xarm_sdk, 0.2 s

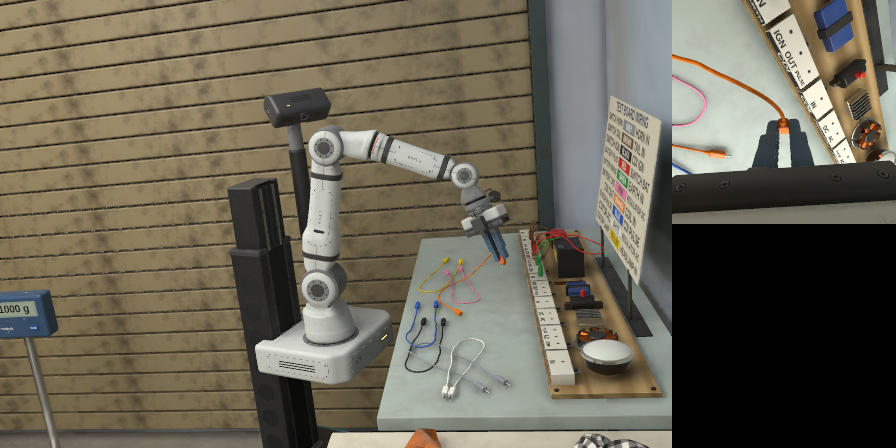R 559 88 961, 39 -8 -92, 91 -9 40, 11. Base. Camera 1146 -1566 1534, -53 81 -25, 85 51 -12
arm.set_servo_cartesian([558.7, 87.7, 960.6, 156.5, 2.1, 83.6])
arm.set_gripper_position(84)
base.move(0.0, 0.0, 0.0)

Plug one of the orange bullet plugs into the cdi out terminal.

arm.set_servo_cartesian([581.8, 102.5, 968.6, 157.1, -11.7, 72.4])
arm.set_gripper_position(0)
base.move(0.2, 0.0, 0.0)
